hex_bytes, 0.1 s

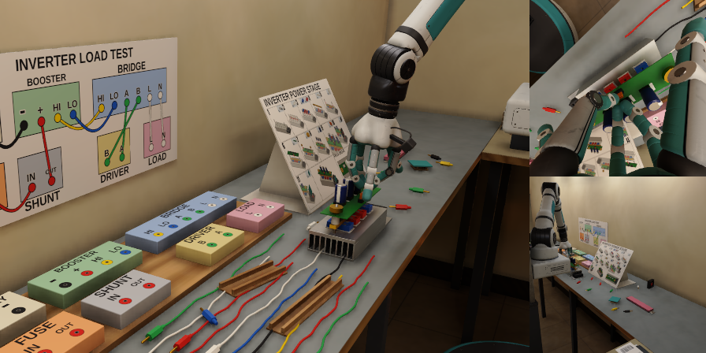R 232 389 1216, -11 99 5, -88 -12 46, 6, tips 0 -10 146, 111 -36 130, 7 9 147, -7 9 147, -113 -37 129. Base. Camera 523, 1 30 95, 100 -5 0

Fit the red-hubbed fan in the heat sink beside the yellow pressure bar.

7FE8077BC800800800F72800800800800800800800800800800800800800800800800800800
